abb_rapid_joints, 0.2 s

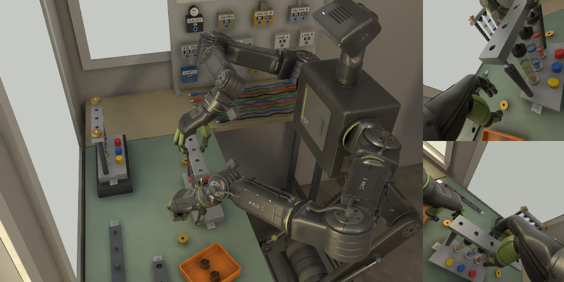R joints 103 21 -85 110 -114 94 -93, 467 -4 213, 3 0 -100, 100 0 3, 31, tips 15 22 124, 24 67 126, 6 68 125, -10 43 56, -22 42 51. L joints 100 51 -106 108 77 -44 25, 515 146 97, 3 -2 -100, -78 62 -4, 39, tips 15 -20 124, 23 -74 125, 6 -74 125, -10 -41 66, -22 -39 60. Torso joints 365. Base. Camera 625 874 959, -18 -76 -63, -97 24 0
T_ROB_R: MoveAbsJ [103.3,20.7,-84.7,109.7,-114.1,93.8,-92.9], vmax, fine, tool0;
T_ROB_R: g_MoveTo 30.7;
T_ROB_R: Set_thumb [15.4,21.8,124.4];
T_ROB_R: Set_index [23.6,67.4,125.6];
T_ROB_R: Set_middle [6.2,67.6,125.4];
T_ROB_R: Set_ring [-9.9,43.1,55.6];
T_ROB_R: Set_little [-21.9,42.1,50.8];
T_ROB_L: MoveAbsJ [100.0,50.8,-105.5,107.6,77.5,-44.0,25.1], vmax, fine, tool0;
T_ROB_L: g_MoveTo 39.0;
T_ROB_L: Set_thumb [14.8,-19.9,124.0];
T_ROB_L: Set_index [23.4,-73.8,125.3];
T_ROB_L: Set_middle [6.5,-74.0,125.5];
T_ROB_L: Set_ring [-10.1,-40.7,65.7];
T_ROB_L: Set_little [-21.7,-39.1,59.6];
Set_torso [364.8];
Set_base [0.0,0.0,0.0];

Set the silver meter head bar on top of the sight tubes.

T_ROB_R: MoveAbsJ [103.0,20.8,-85.0,110.1,-114.6,93.7,-92.5], vmax, fine, tool0;
T_ROB_R: g_MoveTo 15.9;
T_ROB_R: Set_thumb [17.0,43.0,119.3];
T_ROB_R: Set_index [22.7,56.2,122.6];
T_ROB_R: Set_middle [5.4,58.0,122.1];
T_ROB_R: Set_ring [-10.1,43.4,55.5];
T_ROB_R: Set_little [-21.4,41.7,51.1];
T_ROB_L: g_MoveTo 39.3;
T_ROB_L: Set_thumb [14.9,-19.5,123.9];
T_ROB_L: Set_index [23.4,-73.9,125.2];
T_ROB_L: Set_middle [6.4,-74.0,125.5];
T_ROB_L: Set_ring [-10.2,-40.6,64.9];
T_ROB_L: Set_little [-20.8,-38.9,59.0];
